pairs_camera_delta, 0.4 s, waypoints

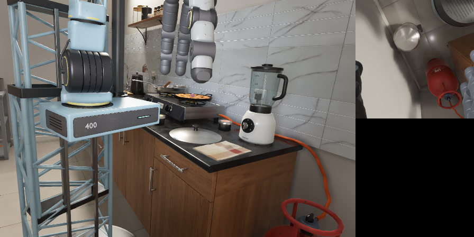R 17 -84 346, -8 97 22, -12 -23 97, 152, tips 0 -93 176, 30 91 178, 0 91 178, -30 91 178. Base. Camera 1157, 7 -97 -23

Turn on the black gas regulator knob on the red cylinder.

position x=-1 y=-1 z=+1 rotation rx=-0.1 ry=+0.0 rz=-0.1 thumb thumb_x=+0 thumb_y=+0 thumb_z=+0 index index_x=+0 index_y=+0 index_z=+0 middle middle_x=+0 middle_y=+0 middle_z=+0 ring ring_x=+0 ring_y=-1 ring_z=-1 | base forward=+11 left=+0 turn_left=+0.9
